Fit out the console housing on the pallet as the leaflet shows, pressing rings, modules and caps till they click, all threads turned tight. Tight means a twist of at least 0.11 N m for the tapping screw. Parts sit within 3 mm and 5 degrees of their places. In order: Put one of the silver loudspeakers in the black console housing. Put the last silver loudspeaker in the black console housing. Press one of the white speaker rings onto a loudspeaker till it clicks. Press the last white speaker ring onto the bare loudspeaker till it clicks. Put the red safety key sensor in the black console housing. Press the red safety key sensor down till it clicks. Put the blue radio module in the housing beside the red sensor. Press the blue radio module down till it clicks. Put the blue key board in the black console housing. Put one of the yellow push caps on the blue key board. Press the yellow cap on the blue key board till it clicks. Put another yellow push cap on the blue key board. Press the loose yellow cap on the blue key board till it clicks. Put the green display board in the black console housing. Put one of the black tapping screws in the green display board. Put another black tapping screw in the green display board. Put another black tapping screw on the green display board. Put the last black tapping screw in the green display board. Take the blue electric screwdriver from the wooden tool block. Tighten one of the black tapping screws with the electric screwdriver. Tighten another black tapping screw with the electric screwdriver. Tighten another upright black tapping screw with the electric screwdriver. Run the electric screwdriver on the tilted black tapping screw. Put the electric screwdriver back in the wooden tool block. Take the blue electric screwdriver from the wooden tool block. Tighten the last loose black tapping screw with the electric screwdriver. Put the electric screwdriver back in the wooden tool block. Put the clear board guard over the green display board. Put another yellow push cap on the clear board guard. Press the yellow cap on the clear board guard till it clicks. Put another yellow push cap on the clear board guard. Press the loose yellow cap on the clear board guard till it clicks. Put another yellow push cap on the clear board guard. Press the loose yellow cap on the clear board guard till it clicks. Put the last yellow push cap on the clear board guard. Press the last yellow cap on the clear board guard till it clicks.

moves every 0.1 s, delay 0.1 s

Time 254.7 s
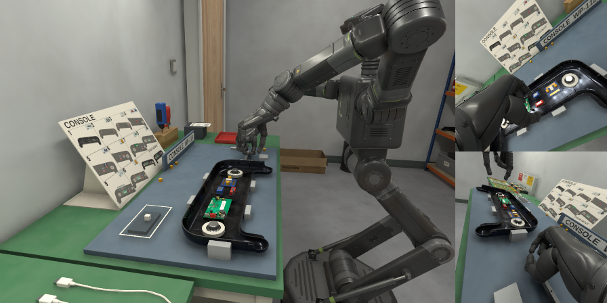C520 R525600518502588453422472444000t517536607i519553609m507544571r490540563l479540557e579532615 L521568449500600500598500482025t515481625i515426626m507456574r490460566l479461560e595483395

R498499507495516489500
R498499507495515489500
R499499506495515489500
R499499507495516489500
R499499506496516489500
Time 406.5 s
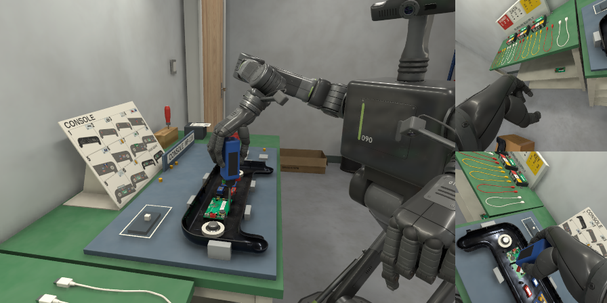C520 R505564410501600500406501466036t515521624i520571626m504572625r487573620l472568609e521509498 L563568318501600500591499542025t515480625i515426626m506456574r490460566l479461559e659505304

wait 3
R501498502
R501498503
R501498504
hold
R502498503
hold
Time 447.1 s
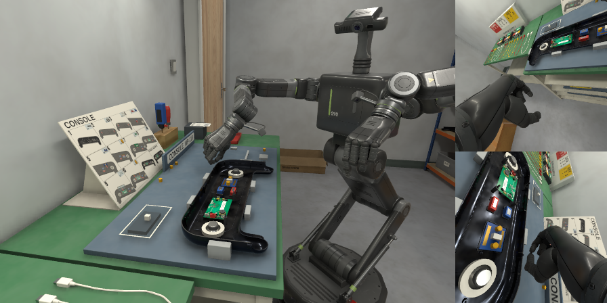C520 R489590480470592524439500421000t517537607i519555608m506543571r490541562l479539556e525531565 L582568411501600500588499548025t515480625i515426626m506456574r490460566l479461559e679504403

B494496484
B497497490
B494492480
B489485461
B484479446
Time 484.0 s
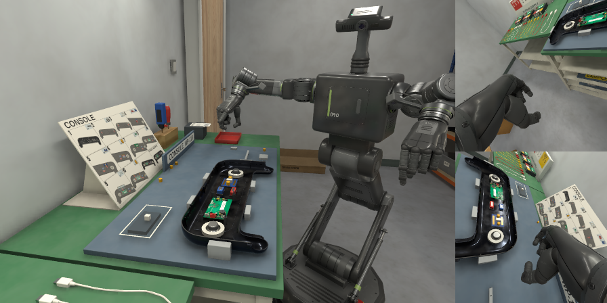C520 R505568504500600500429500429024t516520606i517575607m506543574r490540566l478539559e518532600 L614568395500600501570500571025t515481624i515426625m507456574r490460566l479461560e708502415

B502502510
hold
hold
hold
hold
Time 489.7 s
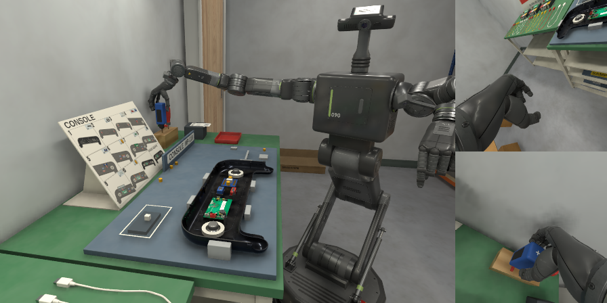C520 R417560585500600500403500523064t515507625i521586626m504586625r488587622l473587610e515531594 L619568393500600500567500574025t515481624i515426625m507456574r490460566l479461560e713502418

R501510497
R501513496501499500500
R500513496
R500511497500499501500
R501507498
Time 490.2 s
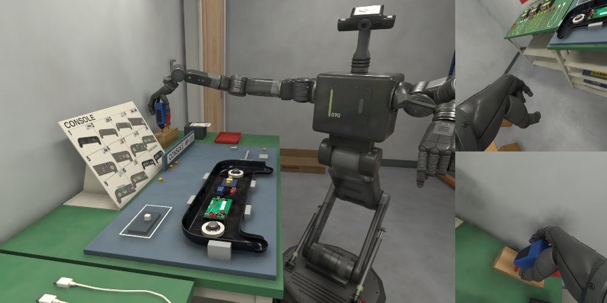C520 R417566584500600500402500522064t515507625i521586626m504586625r488587622l473587610e516532595 L619568393500600500567500574025t515481624i515426625m507456574r490460566l479461560e713502417

hold
R501500499
R501499499
Rt500504500i500496500m500495500r500495500l500499499
Rl500499499
Rt500504500i500496500m500495500r500495500l500499499
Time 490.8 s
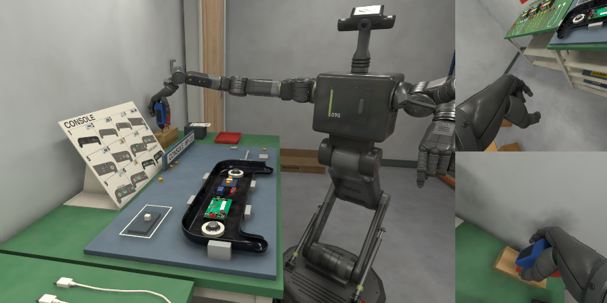C520 R417568584500600500402500522062t515508625i521585626m504585625r488586622l473586610e516533596 L619568393500600500567500574025t515481624i515426625m507456574r490460566l479461560e713502418

Rt500504500i500496500m500495500r500495500l499502499
Rt500504500i500496500m500495500r500495500l499503498
Rt500504500i500495500m500495500r500495500
Rt500504500i500495500m500495500r500495500l499508498
Rt500504500i500494500m500495500r500495500
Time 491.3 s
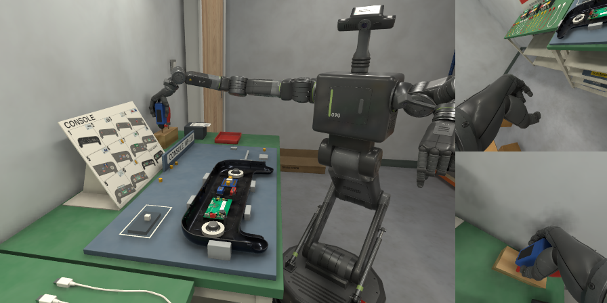C520 R417568584500600500402500522048t515514625i521578626m504577625r488578622l473582611e516533596 L619568393500600500567500574025t515481624i515426625m507456574r490460566l479461560e713502418

Rt500504500i500494500m500495500r500495500
Rt500504500i500494500m500495500r500495500
Rt500499500i500494500m499500500r500495500
Rt500508499i500495499m500498499r500499500
Rt501526494i500489497m500494498r500497499l500499500
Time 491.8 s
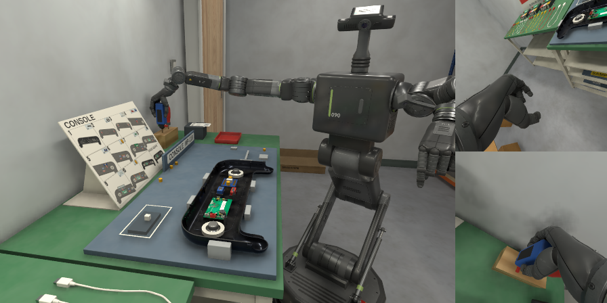C520 R417568584499600500402500522040t516516625i521571626m504571626r488571622l472590609e516533596 L619568393500600500567500574025t515481624i515426625m507456574r490460566l479461560e713502418

Rt503541487i500482494m501490497r500495499
Rt504542484i500479493m501489496l500498501
Rt504542484i499476492m500487496l500497501
Rt503541484m500486496r500493498
Rl500499500
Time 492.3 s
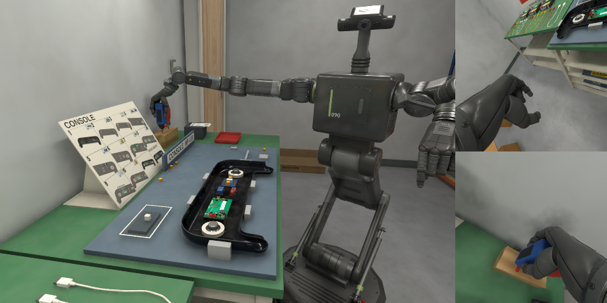C520 R417568584500600500402500522036t517520624i521571626m504571625r488571622l472588610e517533596 L619568393500600500567500574025t515481624i515426625m507456574r490460566l479461560e713502418

hold
hold
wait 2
R500498499
Rt501541484l500499500
hold
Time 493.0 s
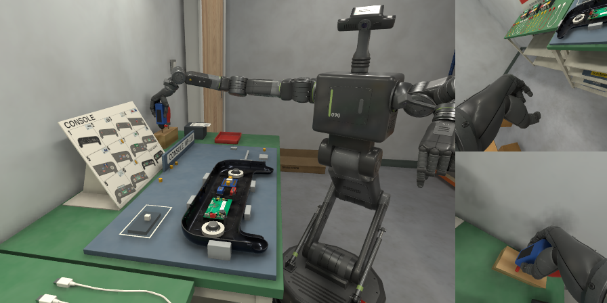C520 R417568584500600500402500522035t517520624i520571626m503570625r487570621l472587610e516533596 L619568393500600500567500574025t515481624i515426625m507456574r490460566l479461560e713502418

hold
R501487499
R501477499
R500467499t500541484r501495499l500499500
R501464499
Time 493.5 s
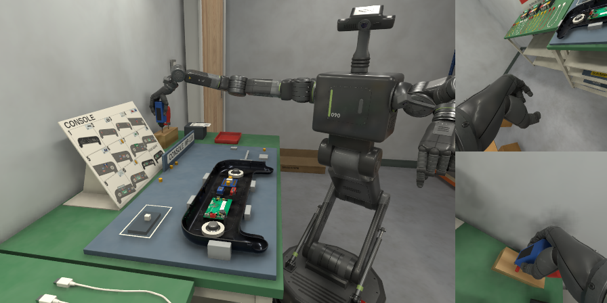C520 R416564584500600500402500522035t517520624i520571626m503570625r487570621l472586610e516532595 L619568393500600500567500574025t515481624i515426625m507456574r490460566l479461560e713502418

R501461499
R501461500
R501465499
R502471499
R502482499
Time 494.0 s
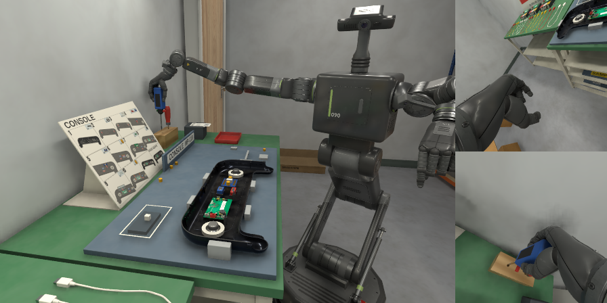C520 R416547584500600500402500522035t516520624i520571626m503570626r487570622l472585610e513526588 L619568393500600500567500574025t515481624i515426625m507456574r490460566l479461560e713502418

R501491499
Rt499541484r501494498l500499500
hold
hold
B502503496
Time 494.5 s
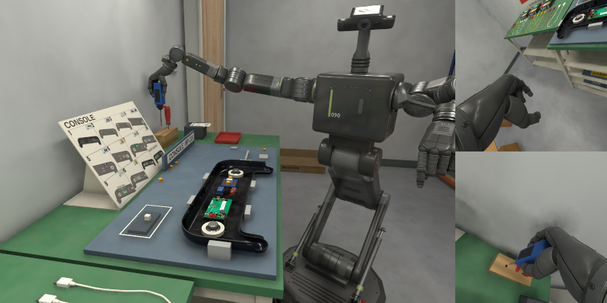C520 R416543584500600500402500522035t515520624i520571626m503571626r488570622l472584610e512524586 L619568393500600500567500574025t515481624i515426625m507456574r490460566l479461560e713502418

B510513485
B520525470
B528535458
B532540452
B531540453
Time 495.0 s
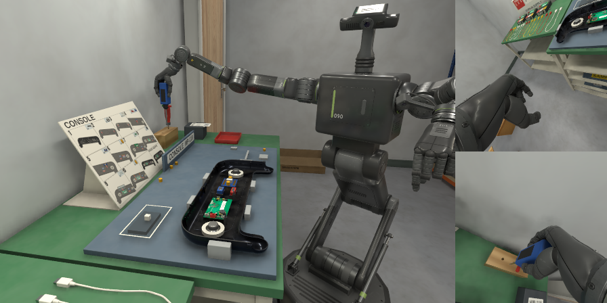C520 R424543590500600500404500529035t515520624i520571626m503571626r488571622l472584610e520525584 L611568384500600500573500569025t515481624i515426625m507456574r490460566l479461560e707503400

B526533461
B518523473
B508509488
hold
hold
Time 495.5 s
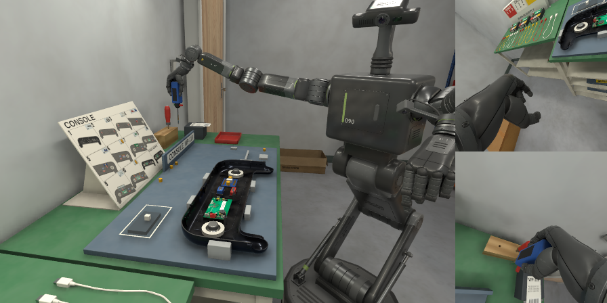C520 R436542593500600501409499541035t515520624i520571626m503571626r488571622l472584610e531524579 L596569366501600501581499559025t515481624i515426625m507456574r490460566l479461560e693502373

hold
hold
hold
hold
hold
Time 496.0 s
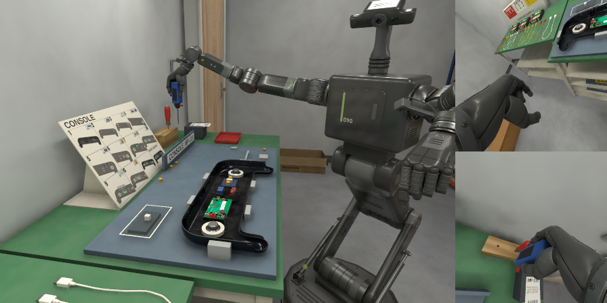C520 R436543595499600500409499540035t515520624i520571626m503571626r488571622l472584610e530524579 L597568368500600500581499559025t515481624i515426625m507456574r490460566l479461560e694502373

hold
hold
hold
R506497486500498500500
R511498473500497500500
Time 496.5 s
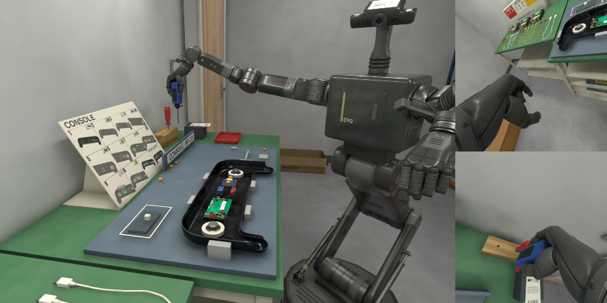C520 R436543595500600500409500541035t515520624i520571626m503571626r488571622l472584610e530524579 L596568368500600500581500559025t515481624i515426625m507456574r490460566l479461560e693502373

R516500459500496500500
R519501451500495500500
R521502446500494500500
R522502444500493499500
R522501444500493499500
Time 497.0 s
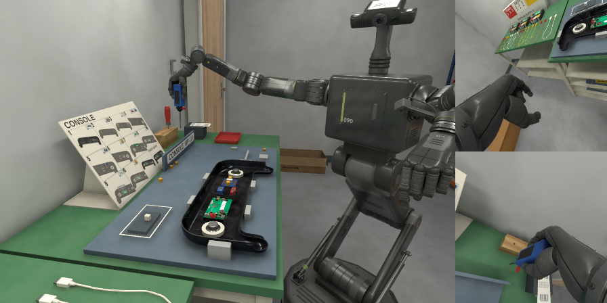C520 R443544576499600500406499534035t515520624i520570626m503571626r488571622l472584610e535529586 L597568368500600500581500559025t515481624i515426625m507456574r490460566l479461560e693502373

R521501444500493499500
R520501443500494500500
R520502443500494500500
R520501442499493500500t501541484m501486494l500499500
R521501443499493499500
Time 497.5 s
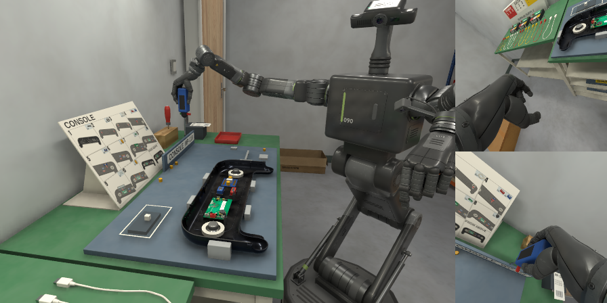C520 R453546548499600501403499523035t515520624i520570626m503571626r488571622l472584610e535531585 L597568368500600500581500559025t515481624i515426625m507456574r490460566l479461560e693502373

R521501442500493499500
R520502443500494500500
R520502442500493500500e486498478
R520502443500493500500e485497475
R521501442500493500500
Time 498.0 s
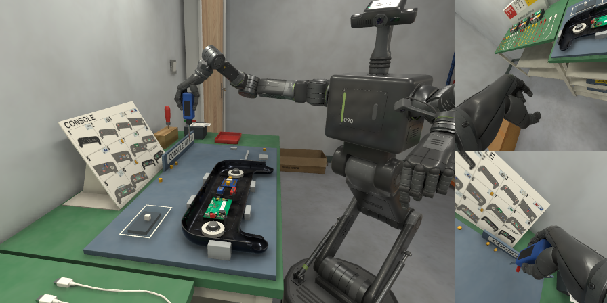C520 R463548519500600500401499511035t515520624i520570626m504571625r488571622l472583610e528531576 L597568368500600500581500559025t515481624i515426625m507456574r490460566l479461560e693502373

R521502443500494499500
R520500442500493499500
R520502443500493500500
R520502444500493500500
R521502444499494500500
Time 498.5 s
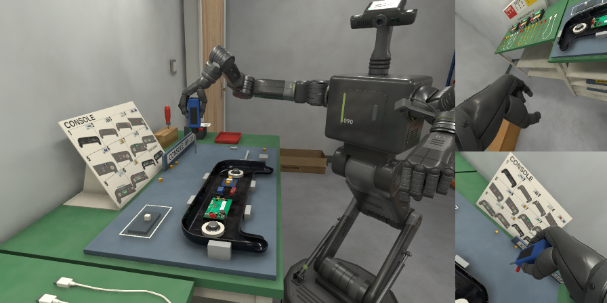C520 R472550490500600501400500499035t515520624i520570626m504571625r488571622l472583610e521531560 L596568368500600500581500559025t515481624i515426625m507456574r490460566l479461560e693502373

R521501444499494500500
R520501444500494500500
R520502444500493500500
R520502443500493500500
R520501444499493500500
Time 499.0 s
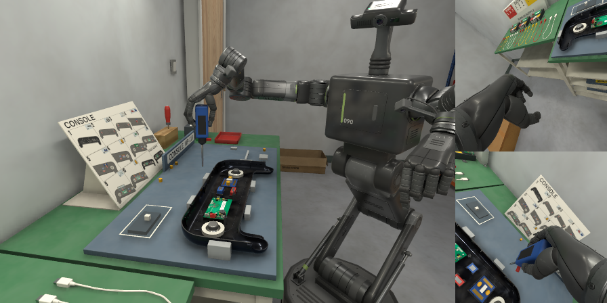C520 R482552461500600501401500488035t515520624i520570626m504571625r488571622l472583610e516530538 L597568368500600500581499559025t515481624i515426625m507456574r490460566l479461560e693502373

R520501445500494500500
R521501445500493501500
R521502444500493501500
R520502444499493500500
R520502445499494500500
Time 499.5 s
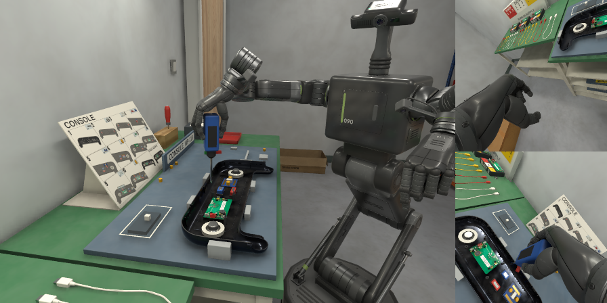C520 R492554433500600501403500477035t515520624i520570626m504571625r488571622l472583610e519528514 L597568368500600500581499559025t515481624i515426625m507456574r490460566l479461560e693502373

R520501446499494500500
R519502449500494500500
R514506462500495500500t502541484
R509510478499497501500
R503508493
